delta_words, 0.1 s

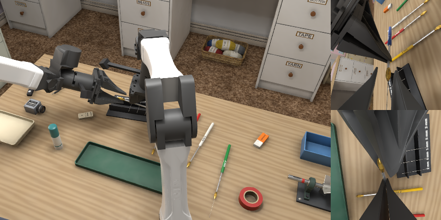R -83 713 738, -11 98 14, 16 -12 98, 3. L -116 710 747, 92 39 9, -33 86 -38, 26. Camera 1642, 2 71 70, 100 -2 0

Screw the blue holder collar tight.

R right 0 tipaway 0 close 3 L near 2 cw 1 close 1
